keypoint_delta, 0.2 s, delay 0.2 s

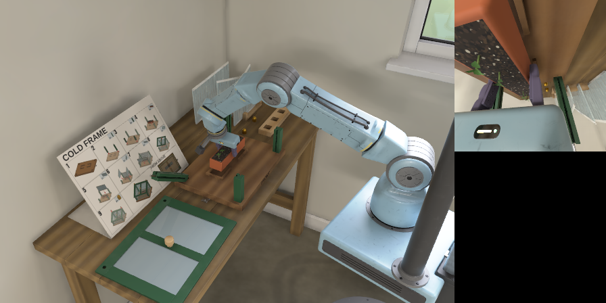R -32 940 1264, 13 96 23, -87 0 49, 50. Base. Camera 1018, -1 60 80, 100 1 0

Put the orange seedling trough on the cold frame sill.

R499504499494498505511499496 B500500500
